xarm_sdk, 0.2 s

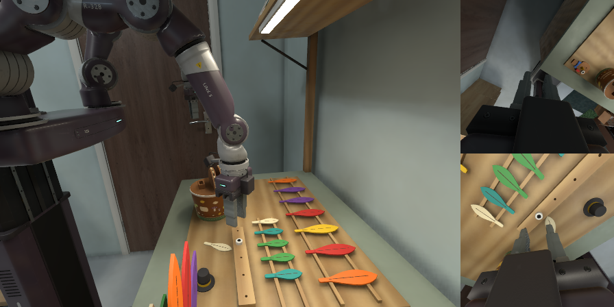R 490 -142 97, -2 1 -100, -58 -81 0, 33. L 345 414 290, 1 0 -100, 39 -92 0, 24. Base. Camera 474 -621 413, 2 96 -30, 100 -5 -6
right.set_servo_cartesian([490.4, -141.5, 96.9, 179.8, 1.0, -35.7])
right.set_gripper_position(296)
left.set_servo_cartesian([345.3, 413.5, 290.4, 179.9, -0.6, 23.1])
left.set_gripper_position(216)
base.move(0.0, 0.0, 0.0)

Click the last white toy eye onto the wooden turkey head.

right.set_servo_cartesian([496.9, -153.3, 70.9, 179.7, 0.3, -31.2])
left.set_servo_cartesian([345.4, 413.4, 290.3, 179.9, -0.6, 23.1])
base.move(0.0, 0.2, 0.0)
